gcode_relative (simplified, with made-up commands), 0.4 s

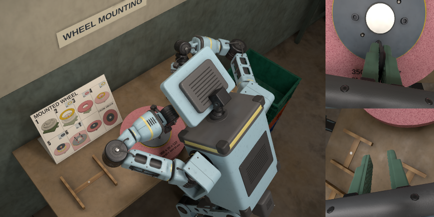R 423 -183 203, -36 41 -84, 88 46 -16, 24. L 352 90 170, 25 -9 -97, -34 -94 0, 6. Base. Camera -183 931 1733, 31 -49 -81, -79 -61 6

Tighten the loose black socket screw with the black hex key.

T2 G91 G1 X19.5 Y-0.9 Z0.7 A-0.2 B-0.7 C15.9 S0.0
